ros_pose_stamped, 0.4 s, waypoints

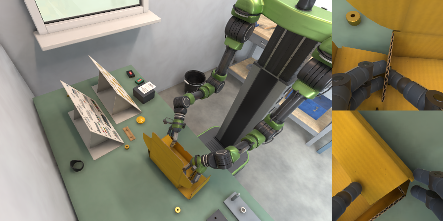R 591 -76 862, 40 16 -90, -48 -80 -35, 62, tips 0 -41 145, 12 40 147, -12 36 146. L 664 153 849, 65 6 -76, 9 -100 0, 0, tips 0 6 144, 12 -8 147, -12 -9 146. Base. Camera 1017 339 1829, -42 -49 -76, -81 58 8
right_pose: {position: {x: 0.5915, y: -0.0760, z: 0.8618}, orientation: {x: -0.933, y: 0.284, z: -0.170, w: 0.138}}
right_gripper: {position: 0.0621}
right_thumb: {thumb_x: 0.0000, thumb_y: -0.0413, thumb_z: 0.1453}
right_index: {index_x: 0.0115, index_y: 0.0395, index_z: 0.1467}
right_middle: {middle_x: -0.0115, middle_y: 0.0363, middle_z: 0.1464}
left_pose: {position: {x: 0.6637, y: 0.1529, z: 0.8486}, orientation: {x: -0.936, y: -0.043, z: -0.349, w: 0.017}}
left_gripper: {position: 0.0000}
left_thumb: {thumb_x: 0.0000, thumb_y: 0.0056, thumb_z: 0.1440}
left_index: {index_x: 0.0115, index_y: -0.0078, index_z: 0.1466}
left_middle: {middle_x: -0.0115, middle_y: -0.0091, middle_z: 0.1463}
base: {forward: 0.0000, left: 0.0000, turn_left: 0.000}

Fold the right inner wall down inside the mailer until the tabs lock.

right_pose: {position: {x: 0.5969, y: -0.0746, z: 0.8707}, orientation: {x: -0.891, y: 0.246, z: -0.221, w: 0.310}}
right_gripper: {position: 0.0606}
right_thumb: {thumb_x: 0.0000, thumb_y: -0.0393, thumb_z: 0.1453}
right_index: {index_x: 0.0115, index_y: 0.0402, index_z: 0.1468}
right_middle: {middle_x: -0.0115, middle_y: 0.0351, middle_z: 0.1464}
left_pose: {position: {x: 0.6636, y: 0.1535, z: 0.8395}, orientation: {x: -0.938, y: -0.043, z: -0.344, w: 0.016}}
left_thumb: {thumb_x: 0.0000, thumb_y: -0.0102, thumb_z: 0.1360}
left_index: {index_x: 0.0115, index_y: 0.0052, index_z: 0.1407}
left_middle: {middle_x: -0.0115, middle_y: 0.0054, middle_z: 0.1398}
base: {forward: 0.0001, left: 0.0000, turn_left: 0.000}
